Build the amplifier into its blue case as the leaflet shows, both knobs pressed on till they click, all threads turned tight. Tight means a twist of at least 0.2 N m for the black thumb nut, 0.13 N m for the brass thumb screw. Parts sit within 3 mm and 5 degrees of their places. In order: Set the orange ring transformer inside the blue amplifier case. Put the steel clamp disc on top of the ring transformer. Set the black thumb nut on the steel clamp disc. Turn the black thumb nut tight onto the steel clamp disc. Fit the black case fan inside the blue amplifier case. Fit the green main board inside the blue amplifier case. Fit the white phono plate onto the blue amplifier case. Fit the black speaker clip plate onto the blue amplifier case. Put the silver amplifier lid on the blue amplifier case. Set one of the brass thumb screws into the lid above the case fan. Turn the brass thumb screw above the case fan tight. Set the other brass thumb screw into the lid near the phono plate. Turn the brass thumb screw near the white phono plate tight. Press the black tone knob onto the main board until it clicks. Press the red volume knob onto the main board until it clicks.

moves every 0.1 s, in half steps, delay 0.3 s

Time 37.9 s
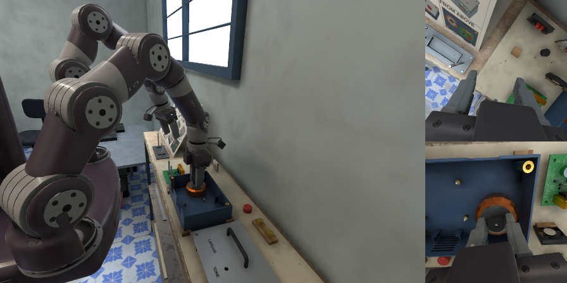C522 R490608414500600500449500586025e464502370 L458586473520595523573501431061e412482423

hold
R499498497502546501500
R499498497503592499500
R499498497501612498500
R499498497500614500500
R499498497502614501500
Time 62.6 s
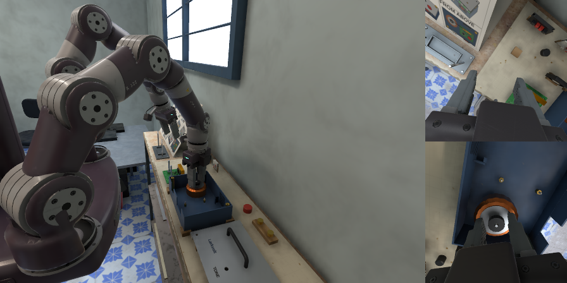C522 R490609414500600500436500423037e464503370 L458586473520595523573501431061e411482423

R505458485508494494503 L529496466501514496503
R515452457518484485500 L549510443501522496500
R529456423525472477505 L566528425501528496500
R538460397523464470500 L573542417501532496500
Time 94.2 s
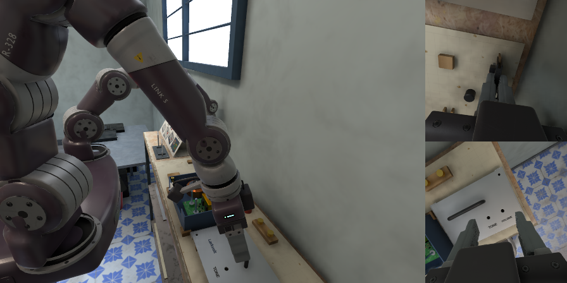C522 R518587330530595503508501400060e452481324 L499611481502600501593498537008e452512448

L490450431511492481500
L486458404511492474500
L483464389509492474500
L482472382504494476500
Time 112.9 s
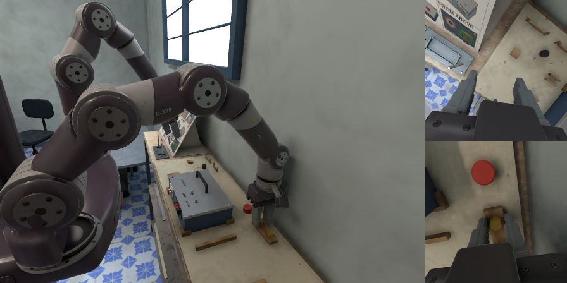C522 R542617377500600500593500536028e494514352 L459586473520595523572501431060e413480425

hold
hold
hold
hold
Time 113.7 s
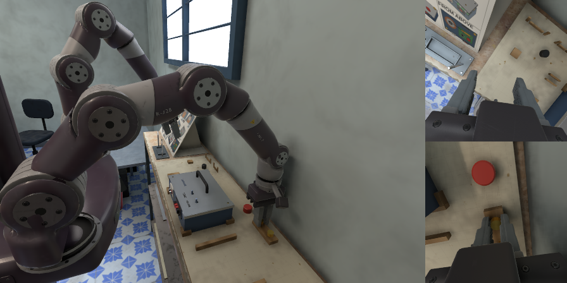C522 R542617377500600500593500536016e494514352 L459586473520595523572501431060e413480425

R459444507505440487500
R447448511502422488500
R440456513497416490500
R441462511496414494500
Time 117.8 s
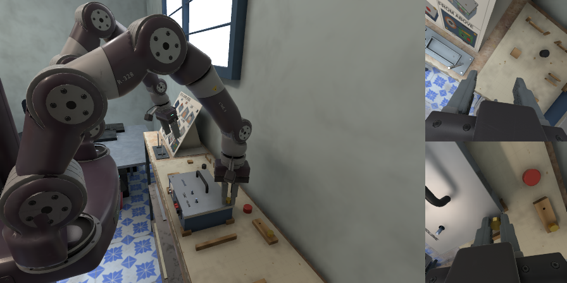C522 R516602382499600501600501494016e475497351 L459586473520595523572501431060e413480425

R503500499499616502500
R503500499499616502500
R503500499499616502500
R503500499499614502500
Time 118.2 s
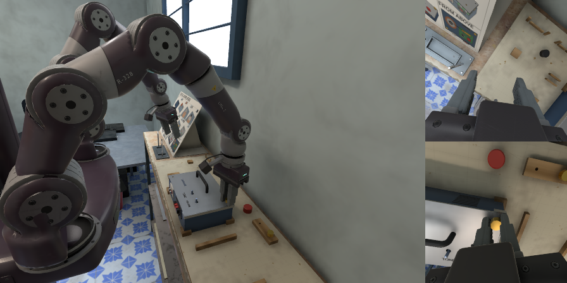C522 R516602382499600501562501422016e475497351 L459586473520595522572501431060e413480425

R503500499499614502500
R503500497499616502500
R503500497498616499500
R501500496498616499500
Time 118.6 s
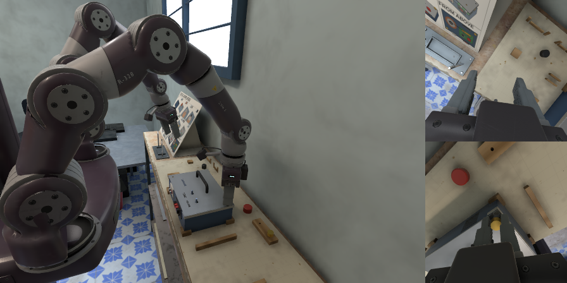C522 R516602382498600501484501401016e475497351 L459586473520595522572501431060e413480425

R501500496497616501500
R501500496497616501500
R501500496497616501500
R501500496499614502500
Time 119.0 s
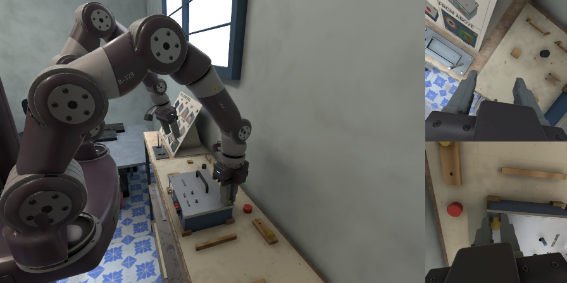C522 R516602382499600502416500445016e475497351 L459586473520595522572501431060e413480425

R499500496499608502512
R499500496497570501500
R499498496500520500500
R499496497500458500500
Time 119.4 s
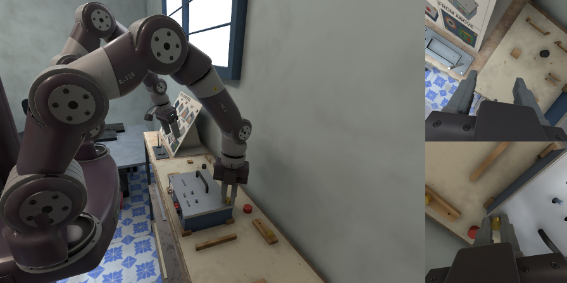C522 R517602382499600502403498525016e476497351 L459586473520595522572501431060e413480425

R498496499501412498500
R498498499501390498500
R499498497503384499500
R499498497503384499500
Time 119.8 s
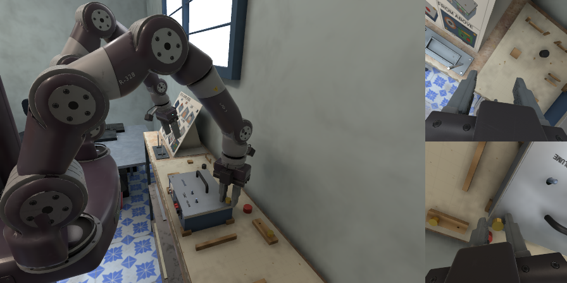C522 R517603382499600502413498549028e476497351 L459586473520595522572501431060e413480425

R499498497503386499500
R498498499501386498500
R498496499501386498500
R498498499501386498500
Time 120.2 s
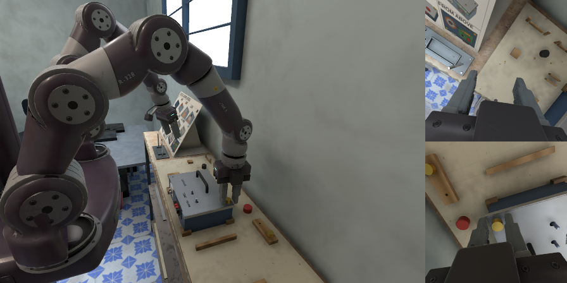C522 R517602382499600502407499463028e475497351 L459586473520595522572501431060e413480425

R499498497503386499500
R499498497503386499500
R499498497501386498500
R498498499501386498500
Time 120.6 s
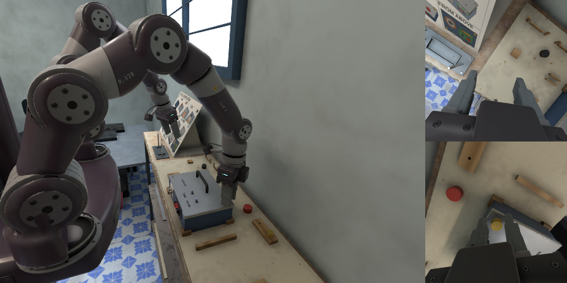C522 R517602382499600501465501406028e475497351 L459586473520595522572501431060e413480425

R498498499501386498500
R499500497501384498500
R499500497501386498500
R499498497503386499500
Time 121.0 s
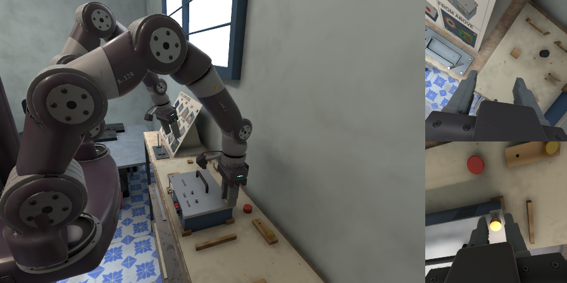C522 R517602382499600501545502411028e475497351 L459586473520595522572501431060e413480425

R498498499503386499500
R498498499501386498500
R498498499501384498500
R499498497501386498500
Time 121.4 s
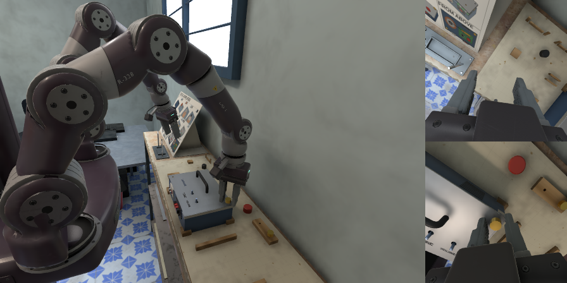C522 R517602382499600502597502474028e475497351 L459586473520595522572501431060e413480425

R499500497503386499500
R499498497503386499500
R498498499501386498500
R500498500501386498500
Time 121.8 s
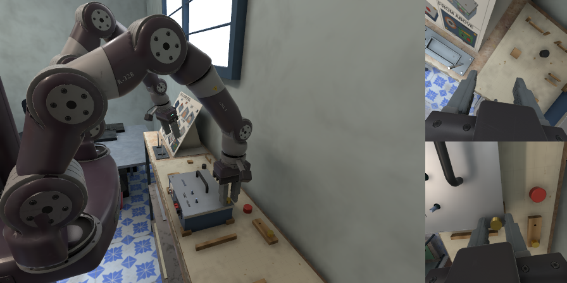C522 R517602382499600501584501554028e475497351 L459586473520595522572501431060e413480425

R498500499503392499500
R499498497503432499500
R499498497501474498500
hold
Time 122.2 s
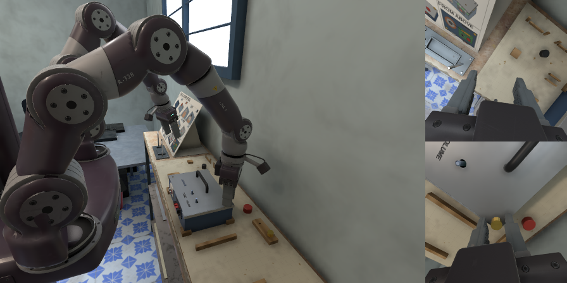C522 R517602382498600501527500596028e475497351 L459586473520595523572501431060e413480425

R498498499500500500485
hold
hold
hold
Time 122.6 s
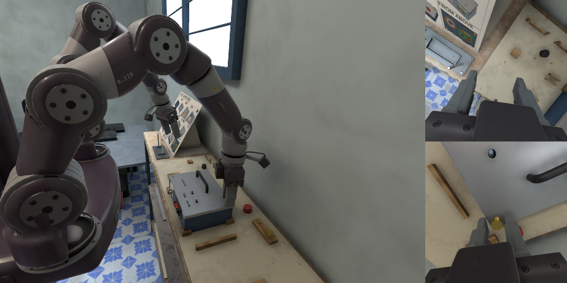C522 R517602382499600501485499599028e475497351 L459586473520595522572501431060e413480425

R499498497500502500496
hold
hold
R499498497500546500500
R499498497499592502500
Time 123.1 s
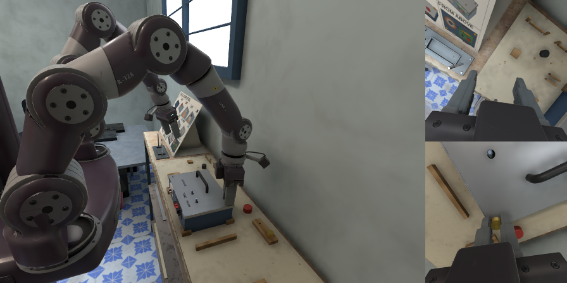C522 R517602382499600501486499599017e475497351 L459586473520595522572501431060e413480425

R499500497499612502500
R499500497497614501500
R499500497497614501500
R499498497499614502500
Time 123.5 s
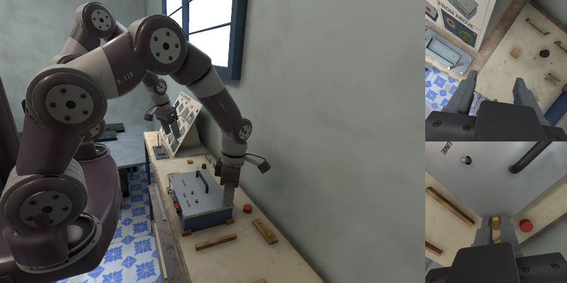C522 R517602382498600501528499596017e475497351 L459586473520595522572501431060e413480425

R499498497499614502500
R501498498497614501500
R501498498497614501500
R500498500499614502500
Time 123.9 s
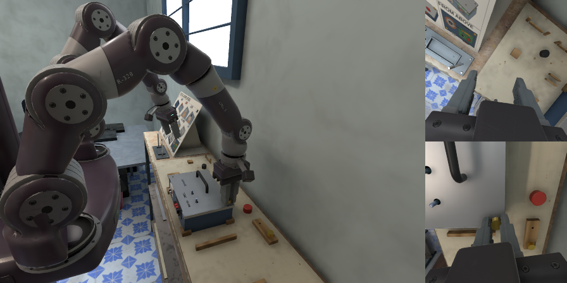C522 R517602382499600502590500544017e475497351 L459586473520595522572501431060e413480425

R500498500499614502500
R501498498499616502500
R501498498499614502500
R501498498499614502500
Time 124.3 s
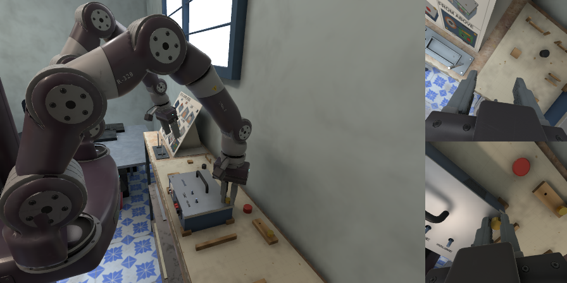C522 R516602382499600501593502463017e475497351 L459586473520595522572501431060e413480425

R501498498499614502500
R503498499498616499500
R503498499498616499500
R501498498500614500500
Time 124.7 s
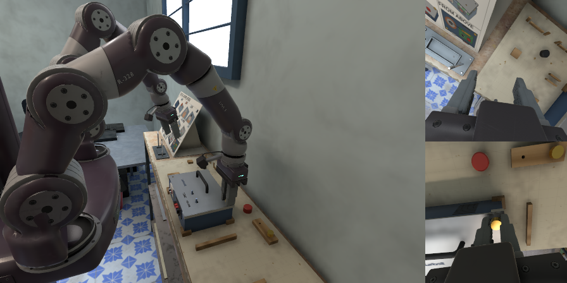C522 R516602382498600501535502406016e475497351 L459586473520595522572501431060e413480425

R501498498500614500500
R501498498499614502500
R501498498499614502500
R501498498497614501500
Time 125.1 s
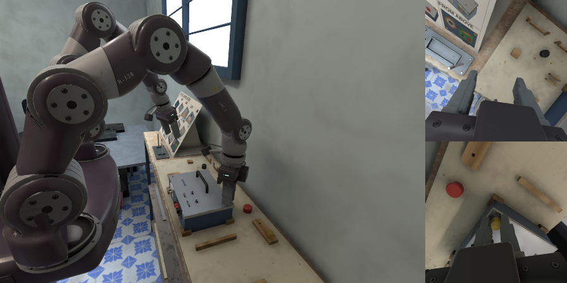C522 R516602382499600501454501411016e475497351 L459586473520595522572501431060e413480425

R501498498497614501500
R501498498498614499500
R501498498498614499500
R501498498499608502511
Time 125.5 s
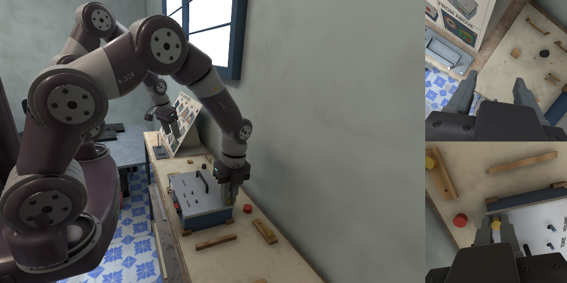C522 R516602382498600501403498474016e475497351 L459586473520595522572501431060e413480425

R501498498500570500500
hold
hold
R497498497500492500500
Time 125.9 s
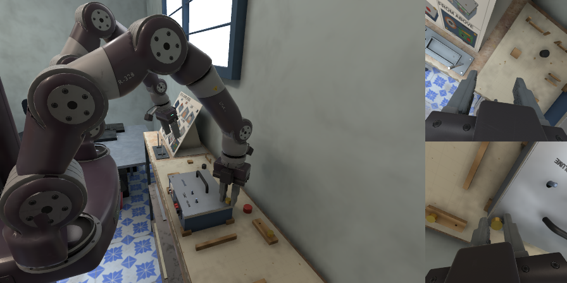C522 R517602382498600501410498544025e475497351 L459586473520595522572501431060e413480425

R497498497500454500500
R499500497500412500500
R498500499503390499500
R498498499503386499500
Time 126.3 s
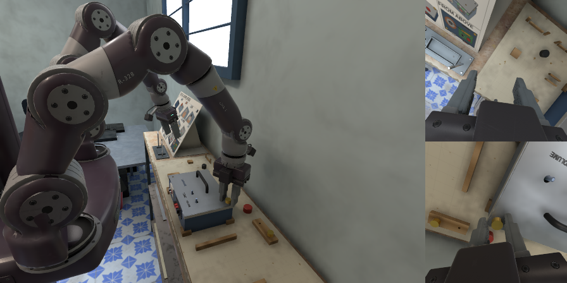C522 R517602382499600501413498549027e475497351 L459586473520595522572501431060e413480425

R499498497503386499500
R499498497501386498500
R498498499501386498500
R498498499503384499500
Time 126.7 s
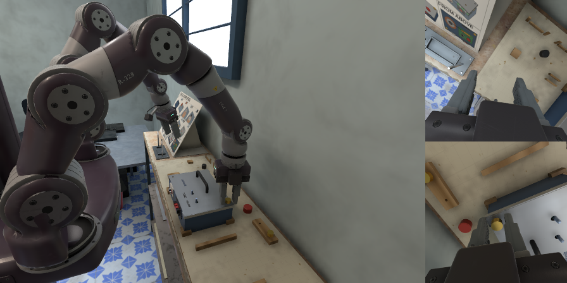C522 R517602382499600501404499473027e475497351 L459586473520595522572501431060e413480425

R499498497503384499500
R499498497503386499500
R498500499501386498500
R500500500501386498500
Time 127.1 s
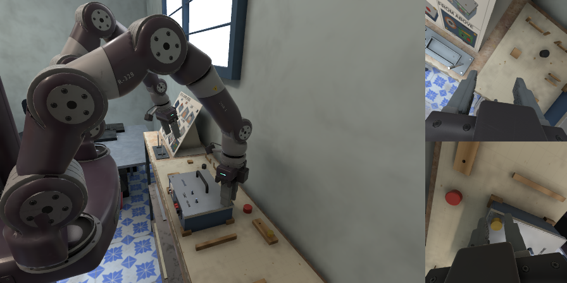C522 R517602382499600501456501410027e475497351 L459586473520595522572501431060e413480425

R498498499501386498500
R499498497503386499500
R499498497503386499500
R499498497501386498500
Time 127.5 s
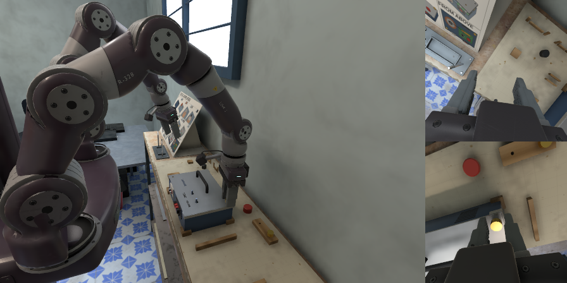C522 R517602382499600501536502407027e475497351 L459586473520595522572501431060e413480425

R499498497501384498500
R498498499501386498500
R498500499503386499500
R498500499503386499500
